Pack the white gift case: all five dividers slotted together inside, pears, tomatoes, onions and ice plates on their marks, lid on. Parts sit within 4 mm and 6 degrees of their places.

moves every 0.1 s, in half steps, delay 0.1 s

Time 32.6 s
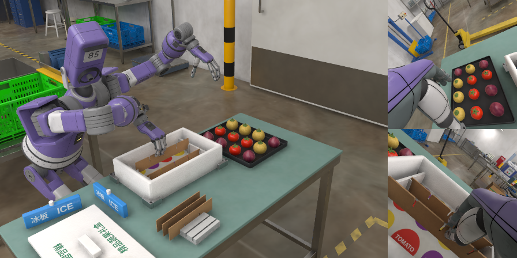C527 R458703597510599493580488441000t516541624i521553625m504551625r487549621e416638544 L506649673500600500411500545096t515512623i521394624m504394625r487393622e450650729

R500530500t500532483i498478489m500495497
R500522500
hold
hold
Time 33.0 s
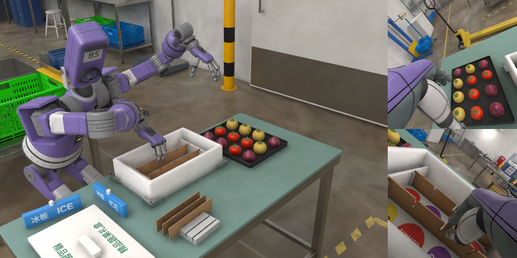C527 R458709597511599494580487441000t515541624i521553626m504552624r487549621e417643545 L506649673500600500411500545096t515512623i521394624m504394625r487393622e450650729

Rt500524489i499483492m501496498
Rt499509497i499494498m500499499r500499499
Rt500499500i502500500m500501500r500501500
Rt501499500i504501500r500501500
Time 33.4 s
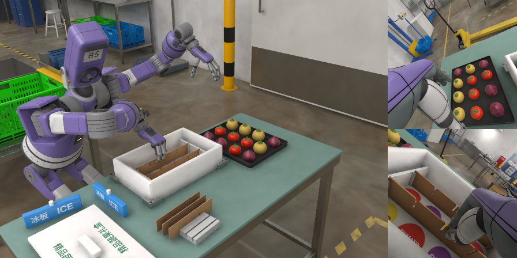C527 R458709597511599494580487441000t514540624i517553625m504552625r487549621e417643545 L506649673500600500411500545096t515512623i521394624m504394625r487393622e451650729

Rt500499500i501502500m500502500r500502500
Rt500498500i500502500m500502500r500503500
Rt500495500i500506500m500506500r500507500
Rt500494500m500507501r500508500
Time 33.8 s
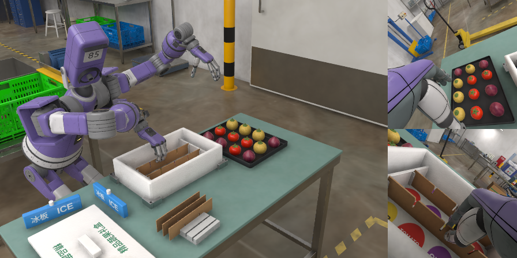C527 R458709597511599494580487441004t515537624i521557626m504555625r487552621e417643545 L506649673500600500411500545096t515512623i521394624m504394625r487393622e450650729

Rt500496500r500508500
hold
Rm500501500
hold
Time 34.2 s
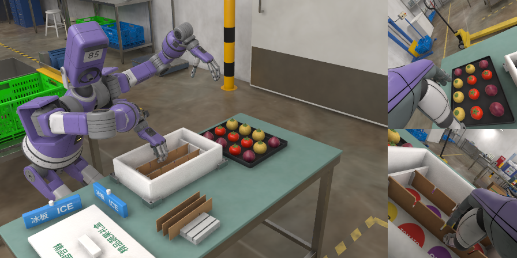C527 R458709597511599494580487441014t515533624i521561626m504561625r487561621e417643545 L506649673500600500411500545096t515512623i521394624m504394625r487393622e450650729

R500496500e498488501
R500482500
R501464497
R504440488
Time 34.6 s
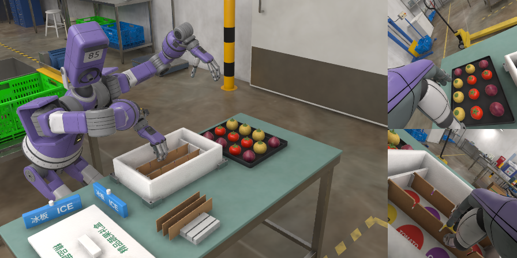C527 R458706597511599494580487441014t515532624i521561626m504561625r487562621e417641545 L506649673500600500411500545096t515512623i521394624m504394625r487393622e451650729

R510422475
R518426451500502500500e455458463
R527440428
R536464411500502500500
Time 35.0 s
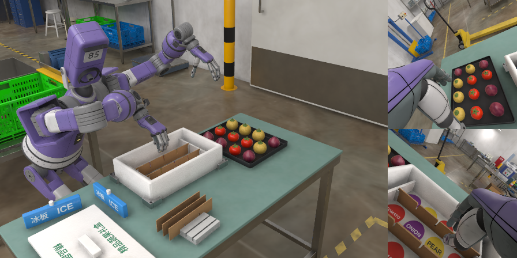C527 R461691589511599493579487440014t515532624i521561626m504561625r487562621e411633540 L506649673500600499411500545096t515512623i521394624m504394625r487393622e451650729

R537494404498502501500
R540512398498504501500
R539518401e463522462
R539520401499502498500e464522466
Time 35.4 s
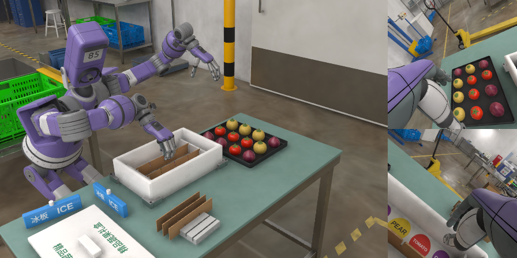C527 R470690568510599493578488439014t515532624i521562626m504561625r487562621e400635528 L506649673500600500411500545096t515512623i521394624m504394625r487393622e451650729

R539522401499502498500e468522471
R539522403497504499500
R539520403
R538522399500502500500
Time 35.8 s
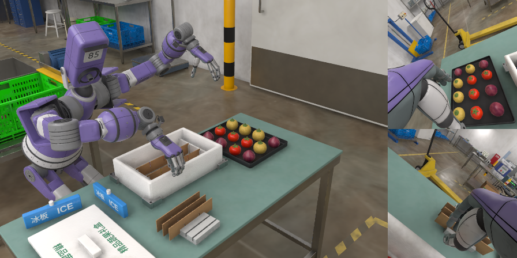C527 R478695547510599492577487438014t515532624i521562626m504561625r487562621e393640522 L506649673500600500411500545096t515512623i521394624m504394625r487393622e450650729

R539520401500502500500e493516492
R538520405499504498500
R539518407
R531516421497502499500
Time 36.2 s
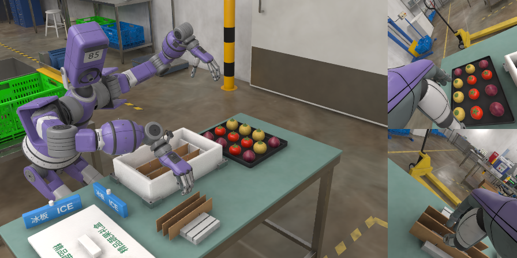C527 R486699528510599492576487436014t515532624i521562626m504561625r487562621e392644520 L506649673500600500411500545096t515512623i521394624m504394625r487393622e451651729

R527516433
R521512452
R514506467
R507502483
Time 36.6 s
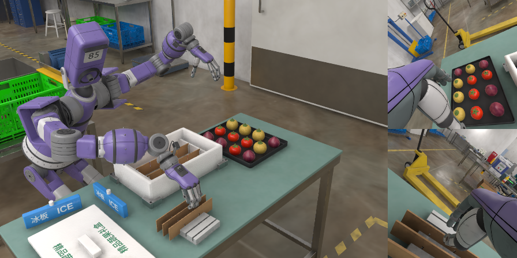C527 R492702513510599491575487436014t515532624i521562626m504561625r487562621e394648520 L506649673500600500411500545096t515512623i521394624m504394625r487393622e451651729

R502502495500502500500
hold
hold
R501512502
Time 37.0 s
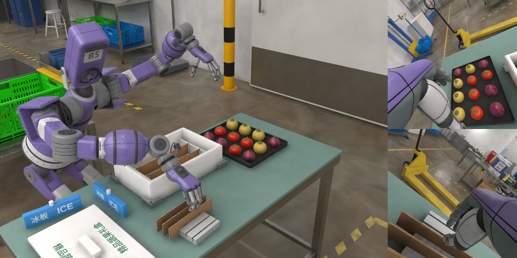C527 R492702511510599491575487435014t515532624i521562626m504561625r487562621e394649521 L506649673500600500411500545096t515512623i521394624m504394625r487393622e451651729

R501524502499502498500e503504501
R501532502
R501530502499502498500
R501526502500502500500
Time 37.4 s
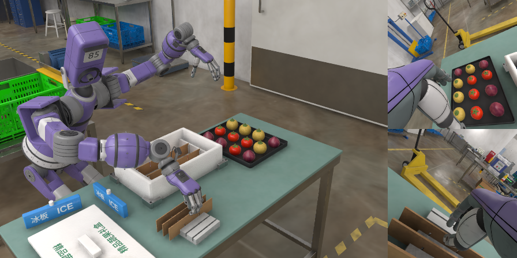C527 R493708511511599490574486434014t515532624i521562626m504561625r487562621e395650521 L506649673500600500411500545096t515512623i521394624m504394625r487393622e451650729

R501520502500502500500
R500510500
hold
hold
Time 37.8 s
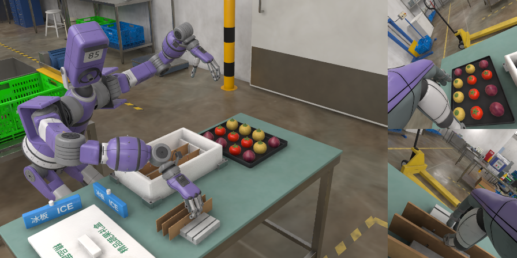C527 R493711512511599490573485433014t515532624i521562626m504561625r487562621e395652521 L506649673500600500411500545096t515512623i521394624m504394625r487393622e451650729

hold
Rt500505500i500494500m500495500r500496500
hold
Rt500505500i500493500m500495500r500496500
Rt500504500i500493499m500495500r500496500
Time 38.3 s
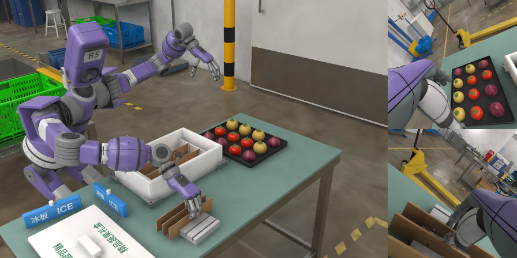C527 R493711512511599490573485433007t515536624i521557626m504558625r487559621e395652521 L506649673500600500411500545096t515512623i521394624m504394625r487393622e451650729

Rt500504500m500495500r500496500
Rt500501499i500498499m500500499r500494500
Rt501514495i499492497m500498498r500493500
Rt503526488i499485493m501494496
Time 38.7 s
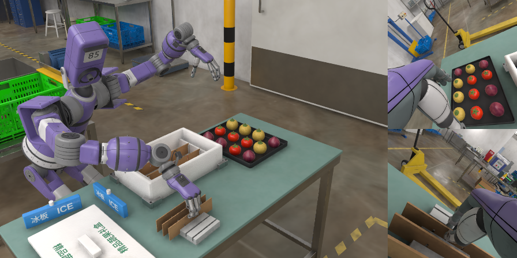C527 R493711512511599490573485433001t515538625i521553626m504554626r487554621e395652521 L506649673500600500411500545096t515512623i521394624m504394625r487393622e451650729

Rt504534482i498480490m501491495r502494498
Ri498481491m500492496r502493497
Rt504532483
hold
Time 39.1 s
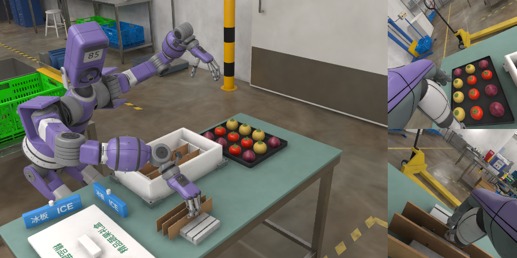C527 R492711511511599490573485434000t516540624i522552625m504552624r487552622e395652521 L506649673500600500411500545096t515512623i521394624m504394625r487393622e451650729

R500486500
R498462501r502492496
R496432508500496500500
R491412516500492500500e480456497
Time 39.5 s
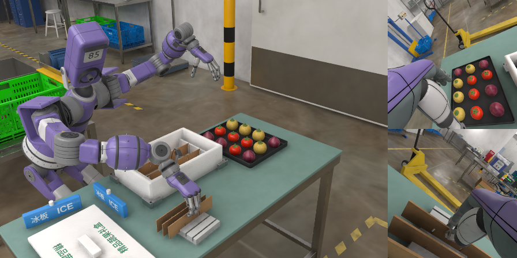C527 R493709512511599490574486434000t515540624i520552625m503552624r487552623e395651521 L506649673500600500411500545096t515512623i521394624m504394625r487393622e451650729

R483410530500482500500i499478489r500498499e469452492
R475424543500472500500
R468448554500464500500
R467472557500462500500
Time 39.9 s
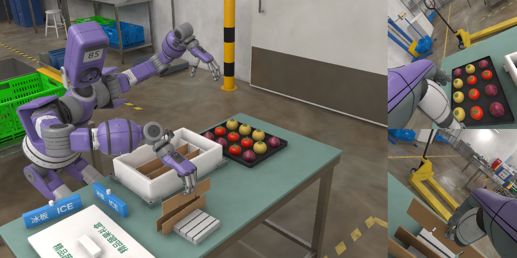C527 R489690518512599491582485444000t516540623i521553626m503551624r488549621e389642519 L506649673500600500411500545096t515512623i521394624m504394625r487393622e450650729

R467488557501462502500
R468496558501460502500
R467500557500462500500e468500488
R467502557500462500500e471502489
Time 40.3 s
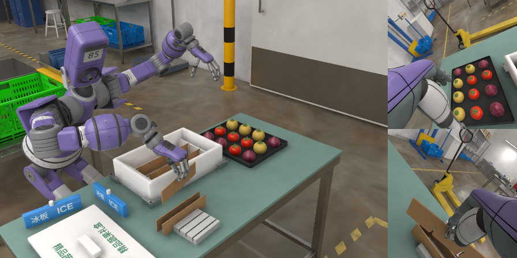C527 R482685530514599495594485470000t516540623i521553626m503551624r488549621e380642515 L506649673500600500411500545096t515512623i521394624m504394625r487393622e450650729

R468500558501460502500e473502491
R468500558501460502500e478502493
R468498558500462500500
R468498558500462500500t502531484m501494497
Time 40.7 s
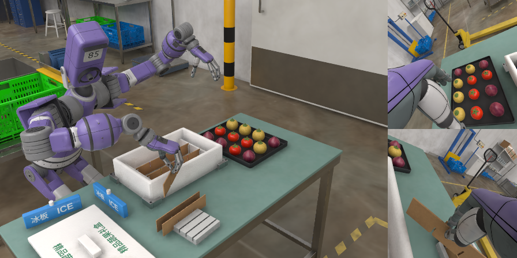C527 R475686543515599498599485498000t516540623i521553626m503551624r488549621e375642513 L506649673500600500411500545096t515512623i521394624m504394625r487393622e450650729

R467500557501462502500
R467500557501460502500
R467500557500462500500
R467500557500462500500
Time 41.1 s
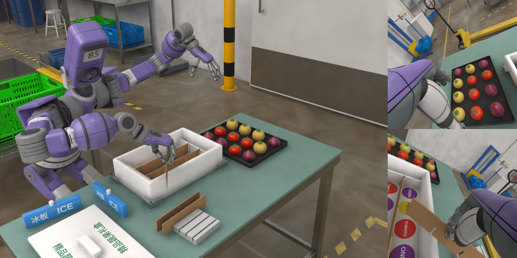C527 R468685556514599502595486527000t516540624i521553626m503551624r488549621e372643512 L506649673500600500411500545096t515512623i521394624m504394625r487393622e450650729

R468500558501460502500e503500501
R470500558501462502500
R470498558500462500500
R469498556500462500500
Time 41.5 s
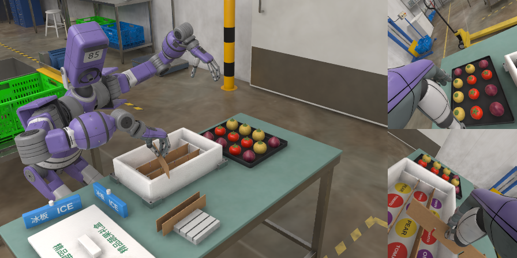C527 R461685568513599506584486553000t516540624i521553626m503551624r488549621e372644512 L506650673500600500411500545096t515512623i521394624m504394625r487393622e451651729

R472500551500466500500
R477500542501472502500
R481500535501478502500
R486500526500484500500
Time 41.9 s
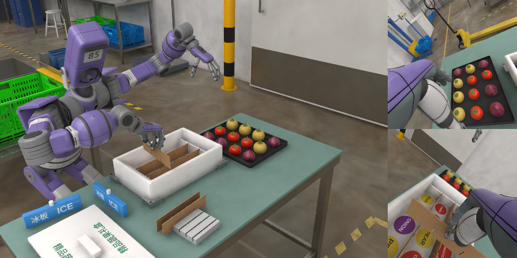C527 R454685579511599508568486572000t516540624i521553626m503551624r488549621e374646512 L506649673500600500411500545096t515512623i521394624m504394625r487393622e451651729

R491500516500490500500
hold
R500500500500498500500
hold
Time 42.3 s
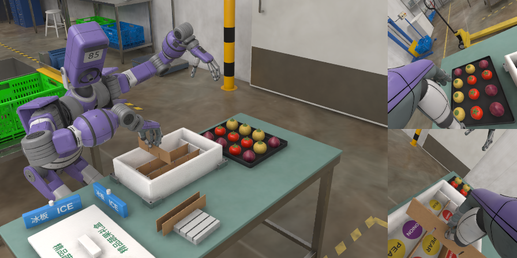C527 R452685583510599509562486578000t516540624i521553626m503551624r488549621e376646513 L506649673500600500411500545096t515512623i521394624m504394625r487393622e451651729

hold
R501504502500496500500
R499508504500494500500e505498502
R499514504498496501500
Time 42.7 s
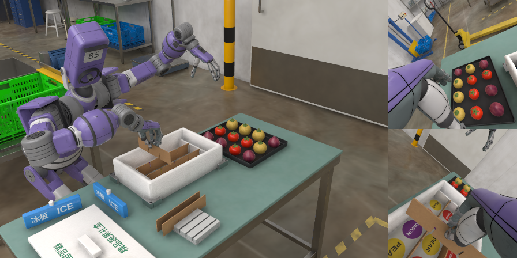C527 R452685583510599509560486579000t516540624i521553626m503551624r488549621e376647513 L506649673500600500411500545096t515512623i521394624m504394625r487393622e451651729

R499516503
R498516501
R498514501t501530484r501497498
R500518500503500501500
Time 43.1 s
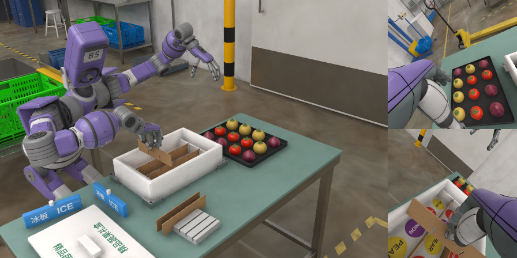C527 R452688584510599509559487580000t516540624i521553626m503551624r488549621e377647513 L506649673500600500411500545096t515512623i521394624m504394625r487393622e451650729

R501522497506500504500
R503524497506500504500
R503526497503500503500
R502524499r500498499
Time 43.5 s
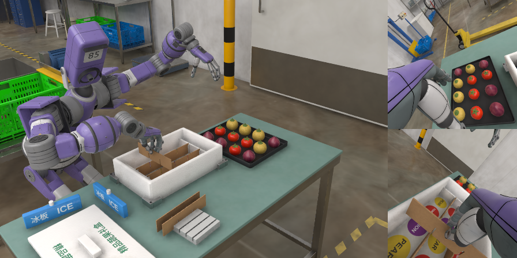C527 R452693583508599512559486579000t516540623i521553626m503551624r488549621e377650513 L506649673500600500411500545096t515512623i521394624m504394625r487393622e451650729

R500520500
R500520500
R500518500
R500512500
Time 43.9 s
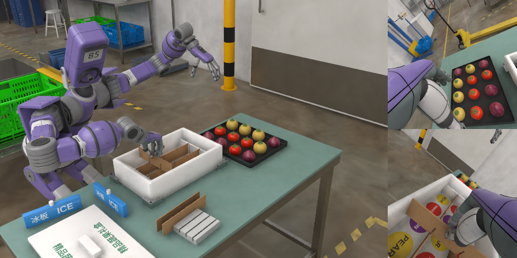C527 R452698583507599512559486579000t516540623i521553626m503551624r488549621e377652512 L506649673500600500411500545096t515512623i521394624m504394625r487393622e451650729

hold
hold
hold
R500512500
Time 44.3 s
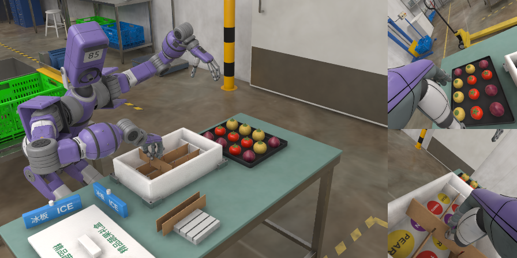C527 R452699583507599512559486579000t516540623i521553626m503551624r488549621e377653512 L506649673500600500411500545096t515512623i521394624m504394625r487393622e451650729

R500526500e503504501
R500534500
R500536500
R500532500501500502500
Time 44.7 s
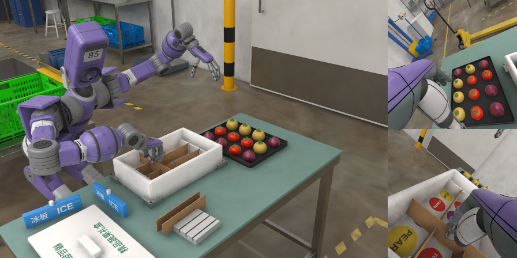C527 R452705583507599512559486579000t516540623i521553626m503551624r488549621e378654512 L506649673500600500411500545096t515512623i521394624m504394625r487393622e450650729

R500522500
hold
hold
hold
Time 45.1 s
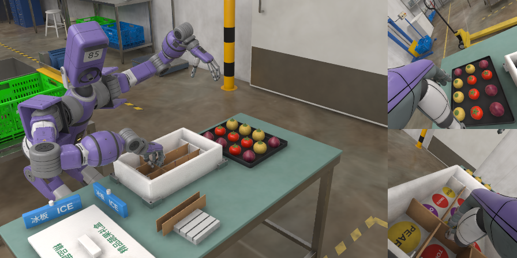C527 R452709583506599513559486579000t516540623i521553626m503551624r488549621e378657512 L506649673500600500411500545096t515512623i521394624m504394625r487393622e450650729

Rt500516494i499488495m501497499r500499499
Rt500501500i500499500m500499500r500499500
Rt500499500i500501500m500501500r500501500
Rt500499500i500502500m500502500r500502500
Rt500499499i500502499m500502499r500503500
